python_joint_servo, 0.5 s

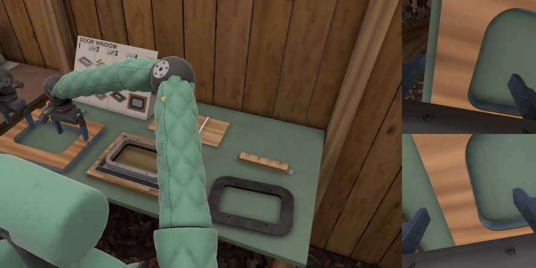R joints 119 -9 -116 80 -55 69 -93, 702 328 68, 0 -1 -100, 20 98 -1, 110. L joints 118 70 -118 96 -81 88 12, 751 583 53, 0 -1 -100, -20 -98 1, 110. Torso joints 490. Base. Camera -175 -299 870, 76 11 -64, 14 -99 1
right.servo_j([2.076, -0.149, -2.017, 1.398, -0.957, 1.210, -1.625])
right.gripper.move(0.110)
left.servo_j([2.058, 1.225, -2.052, 1.672, -1.418, 1.529, 0.207])
left.gripper.move(0.110)
torso.move(0.490)
base.move(0.000, 0.000, 0.000)

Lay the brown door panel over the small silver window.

right.servo_j([2.063, -0.154, -2.029, 1.403, -0.968, 1.191, -1.620])
left.servo_j([2.058, 1.225, -2.052, 1.672, -1.418, 1.529, 0.206])
